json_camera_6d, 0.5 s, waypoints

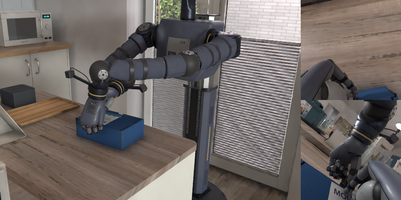R -191 67 1117, -33 92 -20, -42 -33 -84, 0, tips 9 49 121, 19 46 124, 6 44 68, -10 41 60, -22 40 55. L -210 100 1098, -7 57 82, 24 -78 57, 0, tips 15 -40 124, 17 -51 126, 7 -44 69, -10 -41 61, -21 -40 55. Base. Camera 1379, 2 -95 -32
{"right": {"position": [-0.191, 0.067, 1.117], "rotation": [0.845, 0.194, -0.499, -0.423, -0.330, -0.844], "gripper": 0.000, "thumb": [0.009, 0.049, 0.121], "index": [0.019, 0.046, 0.124], "middle": [0.006, 0.044, 0.068], "ring": [-0.010, 0.041, 0.060], "little": [-0.022, 0.040, 0.055]}, "left": {"position": [-0.210, 0.100, 1.098], "rotation": [-0.967, -0.239, 0.084, 0.243, -0.784, 0.571], "gripper": 0.000, "thumb": [0.015, -0.040, 0.124], "index": [0.017, -0.051, 0.126], "middle": [0.007, -0.044, 0.069], "ring": [-0.010, -0.041, 0.061], "little": [-0.021, -0.040, 0.055]}, "base": [0.000, 0.000, 0.000]}

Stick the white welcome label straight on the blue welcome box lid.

{"right": {"position": [-0.184, 0.050, 1.117], "rotation": [0.853, 0.186, -0.488, -0.438, -0.255, -0.862], "gripper": 0.000, "thumb": [0.016, 0.052, 0.121], "index": [0.018, 0.041, 0.123], "middle": [0.006, 0.044, 0.068], "ring": [-0.010, 0.041, 0.061], "little": [-0.021, 0.041, 0.055]}, "left": {"position": [-0.197, 0.079, 1.070], "rotation": [-0.967, -0.239, 0.084, 0.243, -0.783, 0.573], "gripper": 0.001, "thumb": [0.015, -0.042, 0.123], "index": [0.018, -0.048, 0.124], "middle": [0.006, -0.044, 0.069], "ring": [-0.010, -0.041, 0.061], "little": [-0.021, -0.040, 0.055]}, "base": [0.000, 0.000, 0.000]}
